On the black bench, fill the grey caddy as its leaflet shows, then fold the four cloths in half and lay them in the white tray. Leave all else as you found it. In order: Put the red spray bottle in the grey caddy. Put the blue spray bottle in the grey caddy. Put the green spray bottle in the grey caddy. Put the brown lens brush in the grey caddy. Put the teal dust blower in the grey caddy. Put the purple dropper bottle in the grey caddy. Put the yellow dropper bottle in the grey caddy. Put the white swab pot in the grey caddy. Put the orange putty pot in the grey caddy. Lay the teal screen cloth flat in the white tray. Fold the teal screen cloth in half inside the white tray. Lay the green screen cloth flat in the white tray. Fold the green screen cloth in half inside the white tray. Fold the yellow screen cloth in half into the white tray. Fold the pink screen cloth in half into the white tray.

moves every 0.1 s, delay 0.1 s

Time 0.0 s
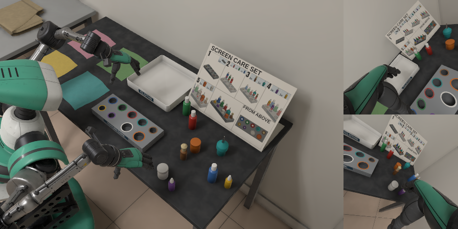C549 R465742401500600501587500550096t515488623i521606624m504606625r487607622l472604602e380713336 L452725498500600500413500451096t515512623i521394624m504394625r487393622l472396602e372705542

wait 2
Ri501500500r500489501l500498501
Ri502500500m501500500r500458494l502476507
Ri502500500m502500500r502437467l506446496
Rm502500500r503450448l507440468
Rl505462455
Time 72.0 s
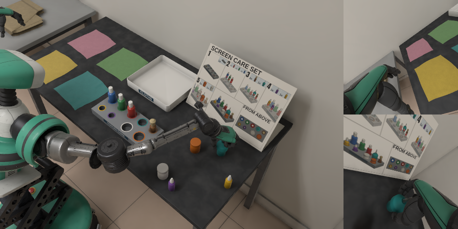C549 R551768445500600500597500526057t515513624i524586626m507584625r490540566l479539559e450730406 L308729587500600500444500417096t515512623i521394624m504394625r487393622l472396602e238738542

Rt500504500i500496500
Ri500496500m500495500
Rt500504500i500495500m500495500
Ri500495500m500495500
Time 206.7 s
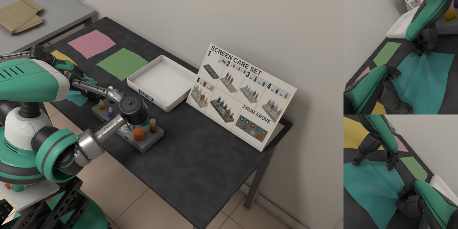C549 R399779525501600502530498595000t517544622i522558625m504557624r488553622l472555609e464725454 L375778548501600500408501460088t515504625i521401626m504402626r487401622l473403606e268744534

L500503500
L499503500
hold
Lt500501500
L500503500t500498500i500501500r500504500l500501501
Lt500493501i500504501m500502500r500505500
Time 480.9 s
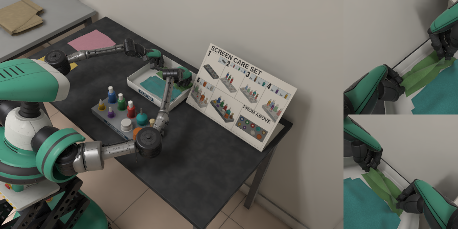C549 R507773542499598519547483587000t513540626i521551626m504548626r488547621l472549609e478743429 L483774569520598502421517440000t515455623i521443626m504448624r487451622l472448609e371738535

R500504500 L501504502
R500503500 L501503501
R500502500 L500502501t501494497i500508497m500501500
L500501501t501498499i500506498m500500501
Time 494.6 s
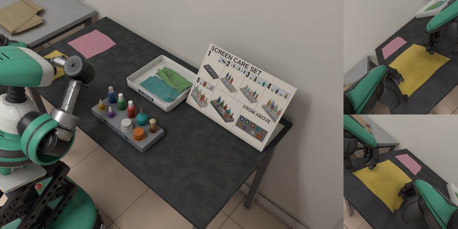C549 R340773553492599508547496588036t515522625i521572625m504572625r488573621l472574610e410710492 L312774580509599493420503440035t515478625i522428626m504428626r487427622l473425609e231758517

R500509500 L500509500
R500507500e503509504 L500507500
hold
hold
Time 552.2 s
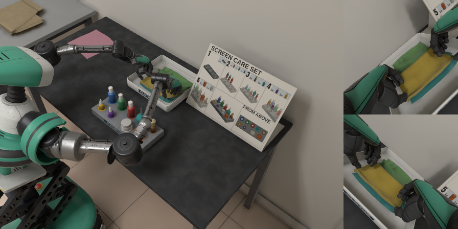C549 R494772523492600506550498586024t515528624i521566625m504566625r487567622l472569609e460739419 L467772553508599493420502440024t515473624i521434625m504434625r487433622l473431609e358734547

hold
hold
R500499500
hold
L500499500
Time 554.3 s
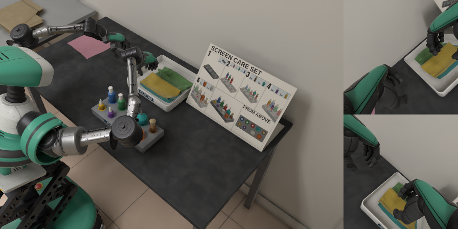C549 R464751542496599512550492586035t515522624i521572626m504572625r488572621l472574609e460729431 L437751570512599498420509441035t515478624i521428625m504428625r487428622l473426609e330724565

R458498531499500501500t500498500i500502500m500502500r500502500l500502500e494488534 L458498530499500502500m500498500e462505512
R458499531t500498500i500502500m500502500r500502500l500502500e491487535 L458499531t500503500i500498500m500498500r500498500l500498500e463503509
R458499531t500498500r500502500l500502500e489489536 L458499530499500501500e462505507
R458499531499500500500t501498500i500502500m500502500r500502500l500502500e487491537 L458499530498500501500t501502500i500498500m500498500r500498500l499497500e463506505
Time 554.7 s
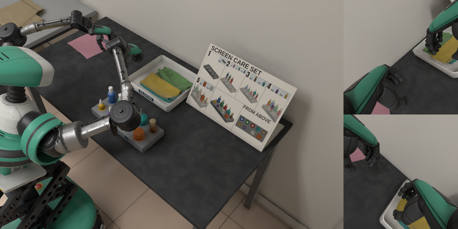C549 R446751555495599510550494586039t514520624i521574626m504574625r488574621l472576609e457724445 L419751583511599497420507440040t514481624i521426625m504426625r487425622l473424609e313727571

R458499531499500501500t501498500r500502500e484491538 L458499530i500498500
R458500531t500498500i500502500m500502500r500502500l500502500e482493537 L458501531499500502500t500502500i500498500m500498500r500498500l500498500
R458499531500500501500t500498500r500502500e479492536 L458500531i500498500
R459500530t500498500i500502500m500502500r500502500l500502500e476493537 L458500530499500501500t500502500m500498500r500498500l500499500
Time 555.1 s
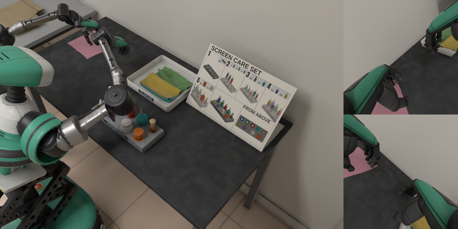C549 R428751569494599508550496587043t515518624i521576626m504576626r488577621l472579609e450721462 L401751596510599496420505440044t515483624i521424625m504424625r487423622l473421609e298729572

R461502529e475495535 L460502529499501501500i500499500l500499500
R463504528500501500500e474498532 L463505529
R466506526e475500529 L467506528
R468508524501502501500e475501526 L469508526499501500500
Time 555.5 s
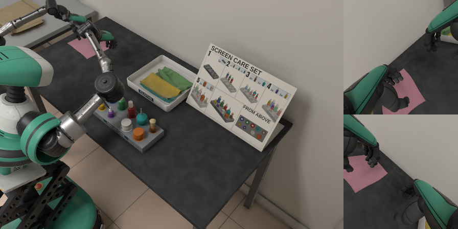C549 R412752581493600507551497586046t515516624i521578626m504578626r488578621l472580609e440718476 L384752608509599494419504441047t515484624i521423625m504422625r487422622l473420609e286732571

R470507524501502501500 L470507525
R470509523501502501500 L470509526499501500500
R470509524501502500500 L470509526
R470509524501503500500 L470510526
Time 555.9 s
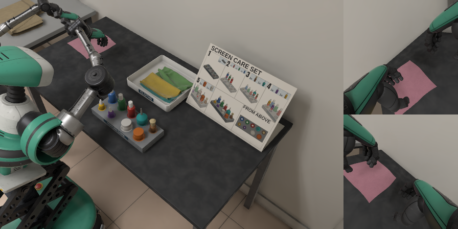C549 R399756591492599508553497585046t515516624i521578626m504578626r488578621l472580609e428720487 L372756620509599493419503442047t515484624i521423625m504422625r487422622l473420609e279736570

R470509524 L471509526500501500500
R471509522501502501500e465506518 L472509525499501499500
R476507518e468503514 L477507520
R483505514502501500500e477504509 L483505515
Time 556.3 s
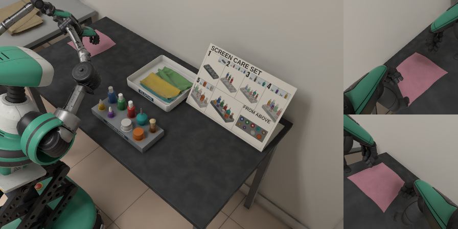C549 R386761601492599508556498583047t515516624i521578626m504578626r488578621l472580609e413723497 L360760630510599492418503443047t515484624i521423625m504422625r487422622l473420609e275739569

R491502507 L491501508
hold
hold
hold
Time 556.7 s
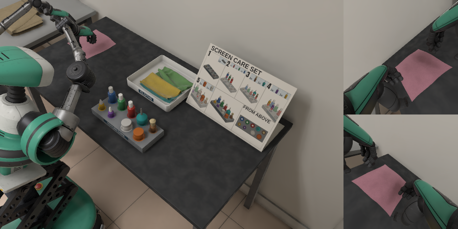C549 R383762603492599510556497583047t515516624i521578626m504578626r488578621l472580609e407724499 L356761634510599492418503443047t515484624i521423625m504422625r487422622l473420609e274740569

L500499499
hold
L500499499
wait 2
R500504500 L500504500
R501510501 L501510500
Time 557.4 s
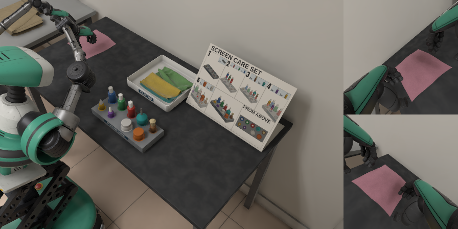C549 R383762603492599510556496583047t515516624i521578626m504578626r488578621l472580609e407724499 L356761633510599492418503443047t515484624i521423625m504422625r487422622l473420609e274740568

R502518502 L501518500
R502522502 L502522501
R502524501 L502524502e497503499
R502523501e504516504 L502523501
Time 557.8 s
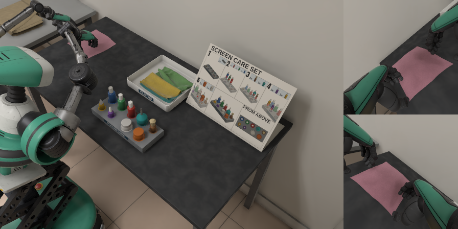C549 R383770604492599510556496583047t515516624i521578626m504578626r488578621l472580609e409727500 L357769634510599492418503443047t515484624i521423625m504422625r487422622l473420609e273742568

R501519501 L501518500
R500513500 L500514500
R500509500 L499509500
R500507500 L500507500
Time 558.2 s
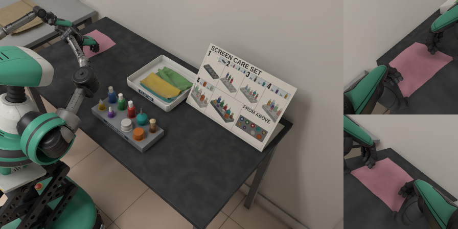C549 R384777604492599510556497583047t515516624i521578626m504578626r488578621l472580609e410732500 L357776634510599492418503443047t515484624i521423625m504422625r487422622l473420609e272743568

R500506500 L500505500
R500504499 L500503499
R500502499 L500502499
R500501500
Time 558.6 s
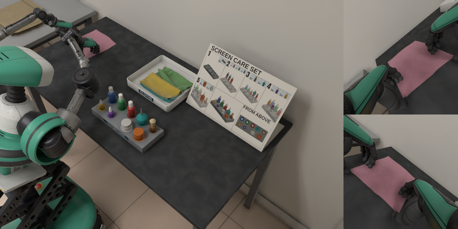C549 R384779604492599510556496583046t515516624i521578626m504578626r488578621l472580609e410733501 L357779634510599492418503443047t515484624i521423625m504422625r487422622l473420609e272743568

R500501500 L500501500
Rt500499500
Lt500500501
hold
Rt500501500i500499500m500499500r500498500l500499500 Lr500502500l500502500
R500501501t500505500i500497500m500498500r500494500l500494500 Lt500495500i500503500m500502500r500506500l500506500
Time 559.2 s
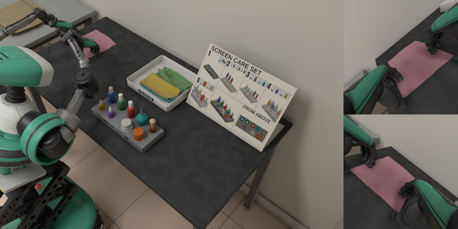C549 R384779604492599510556497583046t515516624i521578626m504578626r488578621l472580609e410734501 L357779634510599492418503443047t515484625i521423625m504422625r487422622l473420609e272743568

R501501501r500494500 L501501501t500494499
R501501502t500507499i500497499m500498499r500495500l500495500 L502501501t500493499i500504500m500502500r500504500l500504500
R502501502i500497499m500498499r500497500l501497500 L502501501m500502500r500499500l500499500
R502500502t500506500r500498500 L502500501t500495500i500503500m500503500r500503500l500503500
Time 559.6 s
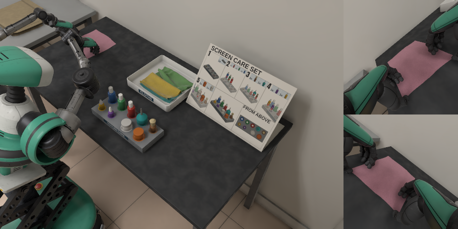C549 R384779605492599510556497583040t515520624i521574625m504575625r488572621l472574609e410734501 L358779634510599492418503443039t515479624i521426625m504424625r487428622l473426609e273743568

R502500502t500504500i500499500m500499500 L502500502t500495500i500503500r500504500l500504500
R501500502t500503500i500498500m500498500r500499500l500499500 Lt500495500i500503500m500503500r500505500l500505500
R501500502r500498500l500498500 L501500501t500495499i500503499m500503499r500504500l500504500
R501500502t500504499i500498500m500498500r500498500 L502500501t500496499i500503499m500503499r500503500l500503500
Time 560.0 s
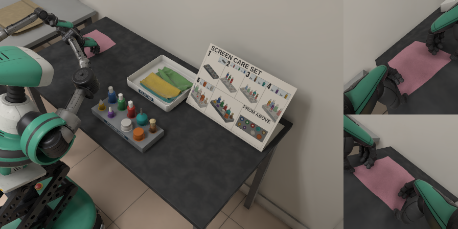C549 R384779605492599510556497583035t515523624i521572625m504574625r488570621l473572609e410734501 L358779635510599492418503443032t515475624i521429625m504427625r487431622l473429609e273743568

Rr500498500l500498500 Li500503500m500503500r500503500l500503500
R501500501t500503500i500498500m500498500 L502500501t500498500
R501499501t500502500r500499500 Lt500500501
R501499502t500502500i500498500r500499500l500498500 L501500500m500501500r500502500l500502500
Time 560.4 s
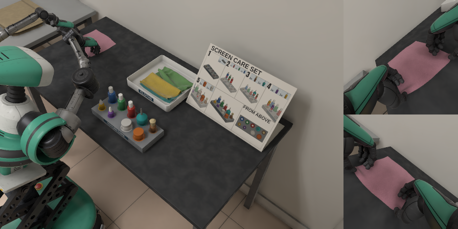C549 R385780606492599510556497583030t515526623i521570625m504572625r488568621l473570609e409734501 L359779635510599492418503443024t515471623i521433625m504431625r487435622l473433609e274743569

Rt500503500m500498500r500498500 L501500501t500499500i500501500m500501500
R501500501i500499500l500498500 L502500501t500498500i500502500m500502500r500502500l500503500
R501500501t500498501i500500501m500499501l500498500 L502500501t500497499m500502500r500502500
R501500501t499500501i500497501m500496501r500499500 Lt500497499i500502500m500502500
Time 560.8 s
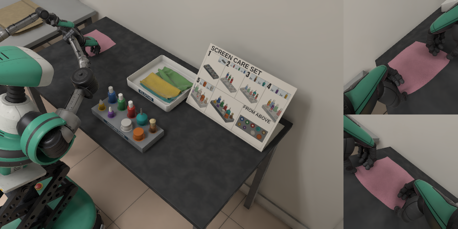C549 R385780607492599510556496583025t516529623i521568625m504569625r488566621l472568609e408734501 L360779635510599492418503443022t515471624i521435625m504433625r487437622l473436609e275743569

R501499501t499502501r500498500l500498500 L501500501t500497499i500502500r500502500l500501500
R501500502i500495500m500495500 L501500501t500499500i500501500
Rt500503499i500497499m500499499r500495500l500496500 L502500501
Rt501508498i500495499m500498499r500495500l500495500 Lm500501500l499501500
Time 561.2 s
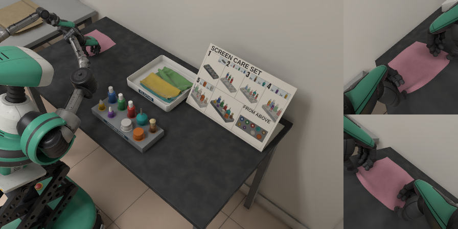C549 R386779607492599510556496583021t515529625i521564626m504565625r488564621l472566609e408735502 L360779636510599492418503443018t516468623i521436625m504435625r487439622l473437609e275743569

Rm500498499r500495500 Lt500499500i500501500r500501500
Rm500498500
R500499500 Ll500501500
Rm500499500l500499500 Lm500501500
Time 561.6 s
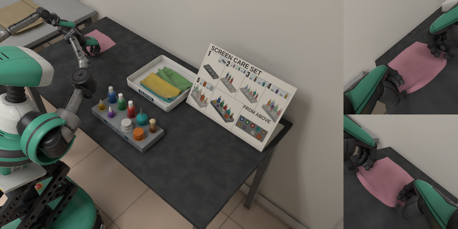C549 R386780608492599510556496583011t516536623i521560625m504563625r488559621l472561609e408735502 L361779636510599492418503443017t516468623i521437625m504436625r487440622l472438609e276743569

Lr500501500
Rt499499500r500499500l500499500 Lt500499500i500501500l500501500
Rt499494502i500503501m500500501r500505500l500505500
hold
Rt500496501 Lm500501500
hold
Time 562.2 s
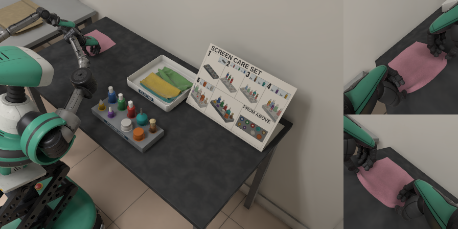C549 R386779608492599510556496583015t515532624i521562625m504562625r488562621l472564609e407735502 L361779636510599492418503443015t516467623i521438625m504436625r487441622l472439609e276743569

Lt500499500
Rt500504499i500498499m500499499r500495500l500494500 Lr500501500l500501500
R501500501t500508498i500496499m500498499r500494500 L501501501i500501500
Lm500501500
R501500501 L501500501
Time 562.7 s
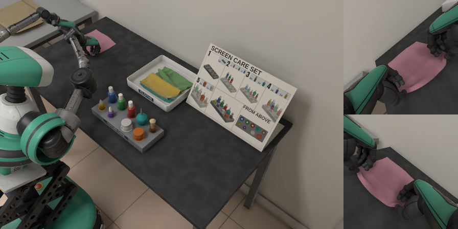C549 R386779608492599510556496583009t515536623i521560625m504561625r488558621l472560610e407735502 L361779636510599492418503443013t516466623i521439625m504438624r487442622l472440609e276743569

Rr500499500 L501500501t499499500
R500500501
R500499501l500499500 L501500500m500500501r500501500l500501500
Lt500499500i500501500
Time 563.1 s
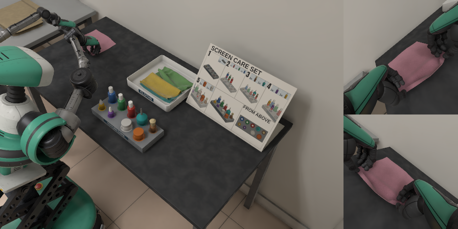C549 R386780608492599510556496583006t515539622i521559625m504560624r488557621l472559609e407735502 L361779637510599492418503443011t515465623i521439625m504439624r487442622l472440609e277743570

R500500500r500499500
Lt500499500r500501500l500501500
Lt500499500i500501500m500500501
R501499501 L501500500t500498500
Ri500499500 Li500502499m500501500r500501500l500501500
L501501500t500497499i500502499
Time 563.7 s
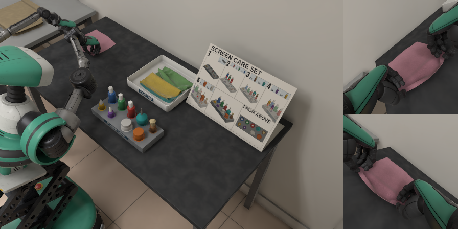C549 R387779609492599510556496583006t515539622i521559625m504560624r488556621l472558609e406735502 L361779637510599492418503443009t515464623i521441625m504440625r487444622l473442609e277743570

R500500500m500499500 Lt500497499i500502500m500501500r500501500l500501500
Rt500501500 L500500500
hold
Lr500501500l500501500
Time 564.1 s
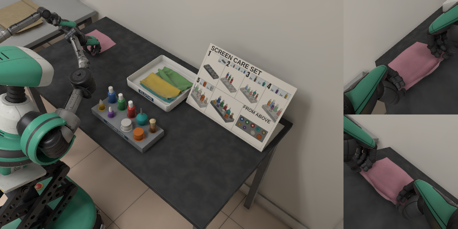C549 R387779609492599510556496583005t515539622i521558625m504560624r488556621l472558609e406735502 L362779637510599492418503443005t516461623i521442625m504441624r487445622l473443609e277743570

Rl500499500 Lt500499500i500501500
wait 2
R500499499t500498501i500501500r500501500l500502500 Lt500501501i500499500m500499501r500498500l500498500
R499499498t500494502i500503501m500502501r500505500l500505500 L499500499t500506501i500496500m500497500r500494500l500494500
R499499498t500492502i500505501m500503501r500507500l500507500 L498500498t499508502i500494501m500496501r500492500l500493500
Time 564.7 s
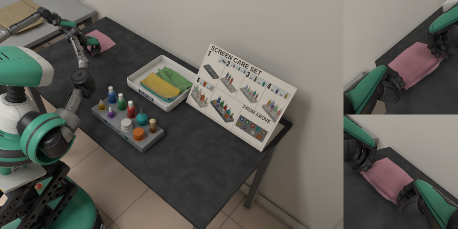C549 R387779609492599510556496583005t515539623i521558625m504560624r488556621l472558609e406735502 L362779637510599492418503443003t516461623i521444625m504442625r487445622l473443609e277743570

R498499498 L497500498t499507501m500496501r500493500l500493500
R498499498 Lm500497501l500496500
R499500498m500501500l501501500 L498500499t500503500i500499500m500497501
R500500499t500499500 L499500499t500501500
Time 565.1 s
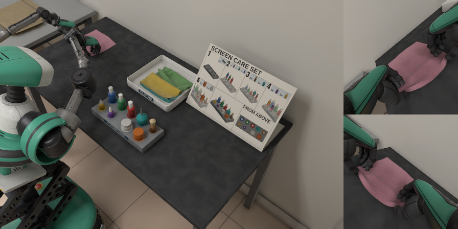C549 R386779608492599510556496583016t515532625i521563626m504562625r488563621l472565609e407735502 L361779636510599492418503443015t515468624i521438626m504438625r487437622l473435609e276743569

hold
Lm499499500
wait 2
R500499498500500499500 L499499499501501500500m500500501
R500498496500500498500t500502500i500497500m500497500r500498500l500498500 L498498498502501500500t500497500i500502500m500502500r500503500l500503500
Rt500505499m500499500r500494500l500494500 L498498498i500502499m500501499r500506500l500506500
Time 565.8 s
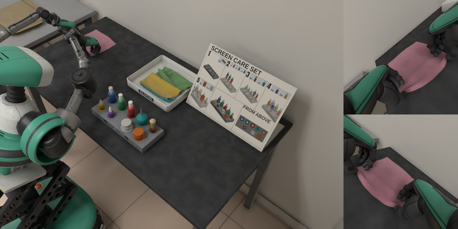C549 R386779607492599510556496583017t515531625i521563626m504563625r488563621l473565609e408735502 L360779636510599492418504443018t515469624i521437626m503436625r487436622l473434609e276743569

R500499498t500507498i500496499m500498499 Lt501494499i500504499m500502499r500506500l500506500
R499500498t500506498i500497499r500495500l500495500 L499499499t501495498i500504499r500505500l500504500
L498500499t500497499i500502500
R499500499m500499500 Lt500499501i500502501m500503501r500501500
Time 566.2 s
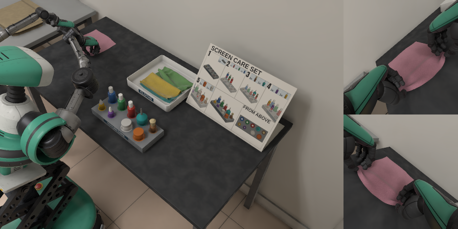C549 R386779606493599510556495583007t515537623i521559625m504561625r488557621l473559609e409734501 L360779636510599493417504444009t515464623i521441625m504438625r487443622l473441609e274743569

R498500498t500496502i500500501m500499501r500498500l500497500 L499500498i500502501m500504501r500502500l500503500
Rt500499502i500497501m500497501r500495500l500494500 L499500498t500498501i500504500m500505500r500506500l500505500
R499499498t500501501i500496500m500496500 Lt500496500i500506500m500506500l500505500
Rt500504500i500494500m500495500r500495500l500494500 L498499499t500495500i500505500m500506500r500506500l500506500
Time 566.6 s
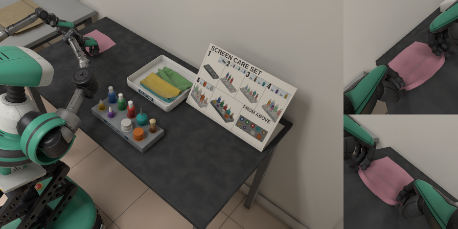C549 R385779606493599510556495583008t515536624i521558626m504559625r488554622l472555610e409734501 L359779635510599493418504444005t515463624i521444626m504442626r487446622l473444609e274744568

Rt500505500i500494500m500495500r500495500 Lt500495500i500506500m500506500r500505500l500506500
R500500499i500494499m500495500 L499500499t500494499i500507498m501506499
Rt500505500i500493498m500495500 Lt500493499m501506499
R500500499t500507499m500494499 Lt500495498i499505498m500501499
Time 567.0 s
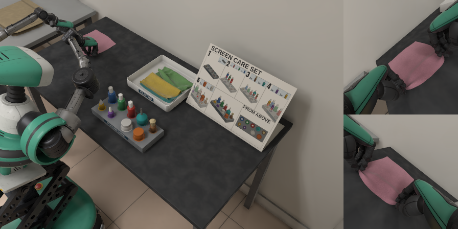C549 R385779605493599510556495583000t515539625i521553626m504554626r488548622l472549610e410734501 L359778635510599493417504444000t515461625i522448626m504449626r487453622l473451610e273744568

Rt500503499i500498499m500495499 L499501500t500490497i499507498m500502499
Rt500509497i499494498m500496498 Lt501489497
Rt500510497
hold
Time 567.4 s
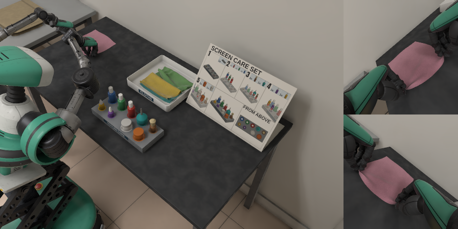C549 R385779605493599510556495583000t516538625i522552626m503551626r488547622l472549610e410734501 L359778635510599493418504444000t515461625i522449626m504450626r487453622l473451609e273744568

Lt501490497
Ri499493498m501498499
Rt500511497 Lt501489496i499508497m500503498
Rt501513496i499491497m501497499 L500500500t501486495i498509496
R500500500m500497498 Lm500504498
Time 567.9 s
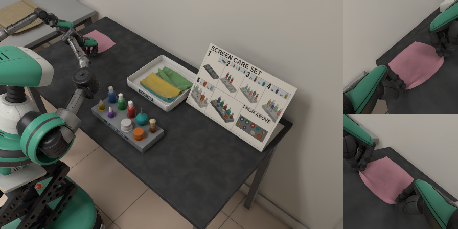C549 R385779605493599510556495583000t515540625i521552626m504550626r488547622l472549610e410734501 L359778635510599493417504444000t515460625i522448626m504450626r487453622l473451609e273744568

R500499500i499491497 L500498500i499510497
R499498500 L500497500
R500497500 L500496500
R500495499 L500495500
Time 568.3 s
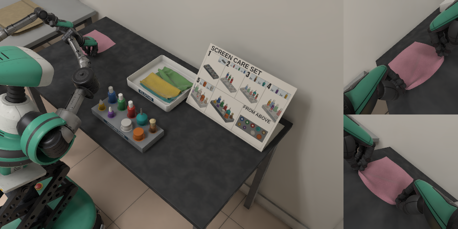C549 R385778605493599510556495583000t514543624i521549625m504549624r488547622l472549610e410734501 L359778635510599493417504444000t514459625i522449626m503450625r487453622l473451609e273743568

R500494499t502510496 L500494500
R499494500 L500493499
R500494500 L500493499
R500493499 L500493500
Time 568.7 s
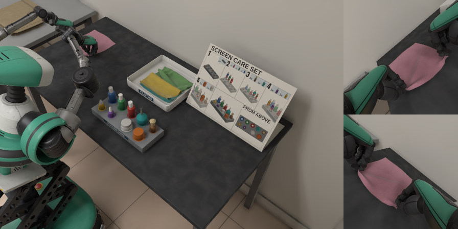C549 R385776605493599510556495583000t513543624i522549625m504550625r488547622l472549610e409733501 L359776635510599493418504444000t514459625i523449626m503450625r487453622l473451609e273743568

R500494499 L500494500
R500495500 L500495499
Rt502504499i499499499m501500500r500504500l500504500 L500497499
Rt502502499i499500499
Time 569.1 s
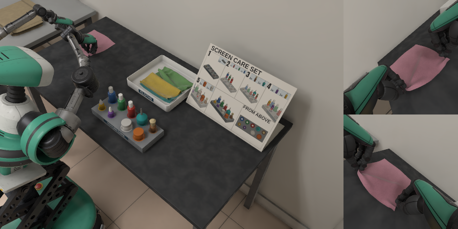C549 R385774605493599510556496583000t513543624i522549625m504550625r488547622l472549610e409732501 L358774635510599493418504444000t514459625i523449626m503450625r487453622l473451609e274742568

Rt502501500i500501500m500500501
Rt502503499i500501500m499500500
Ri501501500
Rt501502499i501502500
hold
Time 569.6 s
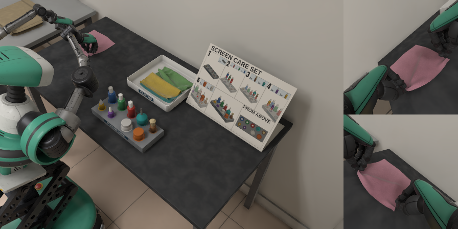C549 R385774605493599510556495583000t513541624i522549625m503550625r488551622l472553610e409732501 L359773635510599493417504444000t514459625i523449626m503450625r487453622l473451609e274742568

Rm501500500
Rt501503499
hold
Rm500499500
hold
hold
hold
L500499500
hold
hold
Rt501502499
hold
Rt501503499
Rt501504499
hold
hold
Rt501503499
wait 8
Ri501503501
hold
Rt500503499
hold
Ri500502500
hold
hold
hold
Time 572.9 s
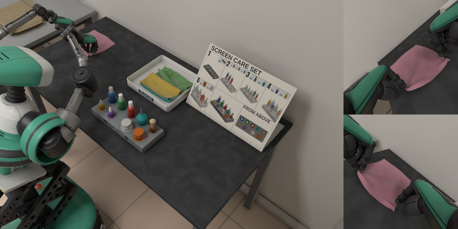C549 R385774605493599510556495583000t513541624i522549625m504550625r488551622l472553610e409732501 L359773635510599493417504444000t514459625i523449626m503450625r487453622l473451609e274742568

Ri501502500
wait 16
R499500500500499501500i501503501
R499501501500497502500t500502499i500503501m500501500
R499502502t500496500i500508501m500505500r500505500l500505500
R498503503t500486500i501515501m500510500r500514501l499512500
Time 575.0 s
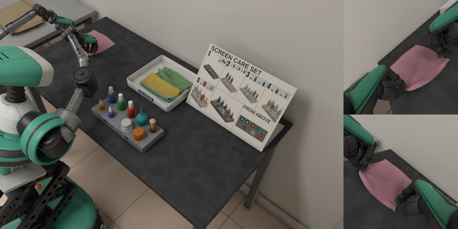C549 R385774606492599510554496584000t513541624i523550626m504550625r488551622l472553610e410732501 L359773635510599493417504444000t514459625i523449626m503450625r487453622l473451609e274742568

R497503502t500480500i501524501m500522502r500518501l501515500
R498503502t500480500i500521499m500515500r500518500l501518500
R499504501t501488500i499513499m500513500
R500506500l500508499
